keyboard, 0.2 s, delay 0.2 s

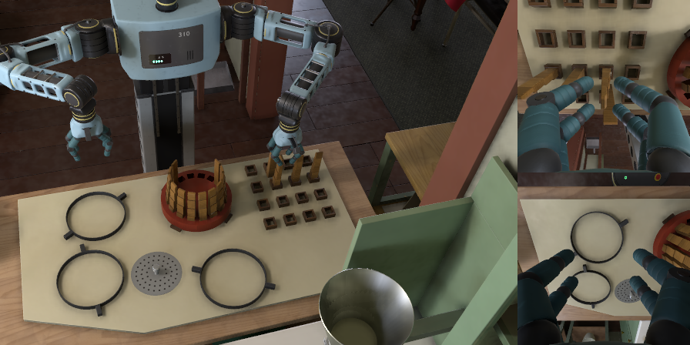R -381 1316 1185, 0 100 0, 96 0 28, 65, tips 19 -40 131, 19 40 131, -19 41 131, -19 -40 131. L 182 1415 1284, 0 100 0, -96 0 -28, 21, tips 19 19 131, 19 -19 131, -19 -19 131, -19 19 131. Base. Camera 2455, 5 76 65, 100 -7 0

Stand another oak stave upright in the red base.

R> x1 L> f13 e1 x13 thumb 0 -3 0 index 0 2 0 middle 0 2 0 ring 0 -3 0
